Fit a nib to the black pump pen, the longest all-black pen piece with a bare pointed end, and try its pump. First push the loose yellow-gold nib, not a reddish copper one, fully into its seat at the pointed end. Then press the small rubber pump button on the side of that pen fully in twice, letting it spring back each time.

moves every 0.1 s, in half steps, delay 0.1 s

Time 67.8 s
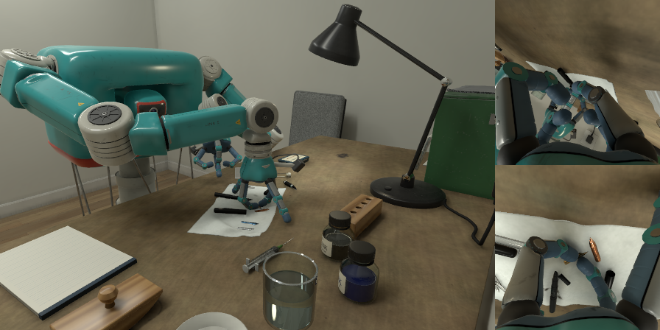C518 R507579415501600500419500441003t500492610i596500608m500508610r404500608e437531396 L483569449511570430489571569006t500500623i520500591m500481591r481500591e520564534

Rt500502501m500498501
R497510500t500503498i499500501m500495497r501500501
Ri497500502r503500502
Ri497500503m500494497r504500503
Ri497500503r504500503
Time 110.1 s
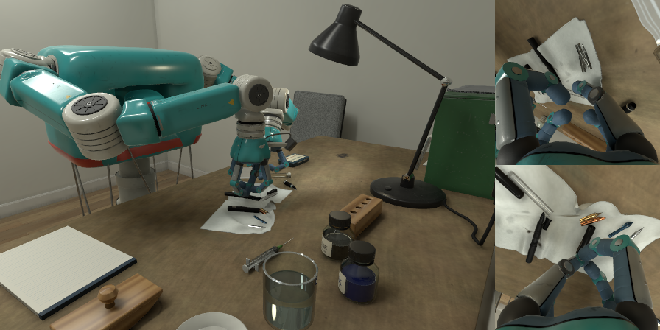C518 R502567412497600502440500420000t500508620i513500603m500517605r487500603e434526390 L511569443481584449493550586006t500500624i520500591m500481591r481500591e535545538

Rt500496501i503500493
Rt500498500i503500497m500502496r496500496
hold
R504498508502496497500r499500499e500496497 L500494510
R506500518506494492500 L501492518
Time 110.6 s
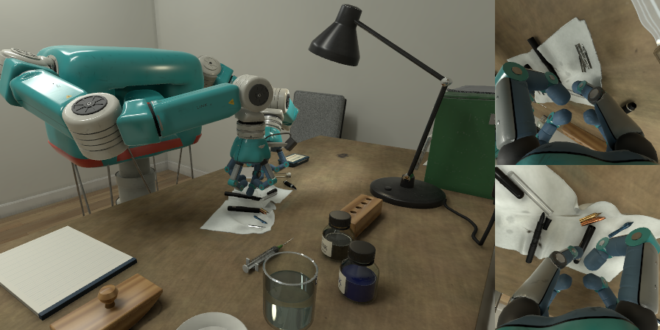C518 R502567412497600503440501420005t500500623i519500591m500519591r481500591e435526390 L511569443481584449493550586006t500500624i520500591m500481591r481500591e535545538

R512500527510492487500 L500492523
R517502534515488484500 L500492523
R521504542518486481500 L500490523
R521506545519486479500 L501490521
R519506541518486481500 L499494514
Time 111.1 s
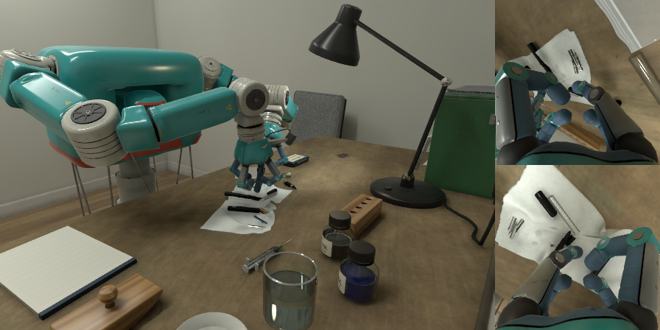C518 R507569421510598516450519415006t500500623i519500591m500519591r481500591e434529390 L511567449481584449493550586006t500500624i520500591m500481591r481500591e535544543

R515508530514488486500
R509512520507494491500
R504520511504498495500
R502520507
R502516504
